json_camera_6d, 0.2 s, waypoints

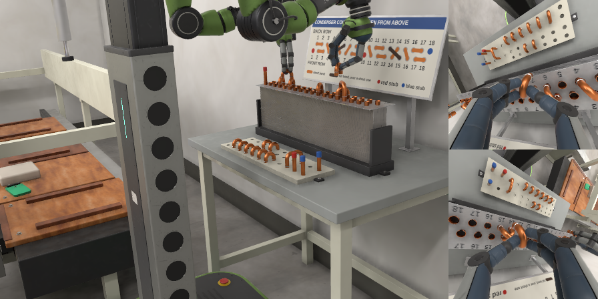R 350 -263 1460, -33 78 54, -74 -56 37, 7, tips 0 -13 144, 12 11 146, -12 11 146. L 218 -281 1680, 8 99 -8, -1 8 100, 7, tips 0 12 145, 12 -11 147, -12 -12 146. Base. Camera 522, -7 -95 -29
{"right": {"position": [0.350, -0.263, 1.460], "rotation": [-0.587, 0.277, -0.761, -0.740, -0.563, 0.367], "gripper": 0.007, "thumb": [0.000, -0.013, 0.144], "index": [0.012, 0.011, 0.146], "middle": [-0.012, 0.011, 0.146]}, "left": {"position": [0.218, -0.281, 1.680], "rotation": [-0.997, 0.076, -0.016, -0.010, 0.078, 0.997], "gripper": 0.007, "thumb": [0.000, 0.012, 0.145], "index": [0.012, -0.011, 0.147], "middle": [-0.012, -0.012, 0.146]}, "base": [0.000, 0.000, 0.000]}

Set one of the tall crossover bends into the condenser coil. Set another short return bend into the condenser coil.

{"right": {"position": [0.391, -0.225, 1.455], "rotation": [-0.530, 0.283, -0.799, -0.774, -0.547, 0.319], "gripper": 0.000, "thumb": [0.000, -0.005, 0.141], "index": [0.012, 0.004, 0.143], "middle": [-0.012, 0.005, 0.143]}, "left": {"position": [0.257, -0.277, 1.690], "rotation": [-0.997, 0.063, 0.044, 0.049, 0.080, 0.996], "gripper": 0.000, "thumb": [0.000, 0.004, 0.142], "index": [0.012, -0.003, 0.144], "middle": [-0.012, -0.005, 0.144]}, "base": [0.000, 0.000, 0.000]}
